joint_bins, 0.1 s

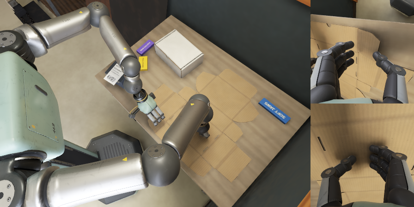R joints 92 13 -126 65 -57 16 34, 623 -138 20, 0 0 -100, -40 92 0, 29, tips 0 -23 144, 23 24 145, 0 24 145, -23 24 146. L joints 74 30 -96 113 -57 -23 96, 452 -14 59, 17 -37 -91, -36 84 -41, 43, tips 0 34 146, 23 -27 146, 0 -26 147, -23 -26 147. Torso joints 780. Base. Camera 440 -352 967, 4 41 -91, 94 -33 -11

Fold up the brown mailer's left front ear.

128 128 128 128 128 128 128 72 128 128 128 128 128 128 128 128 128 128 128 128 131 125 130 127 125 130 131 54 128 127 128 128 128 128 128 128 128 128 128 128 128 128 128 128
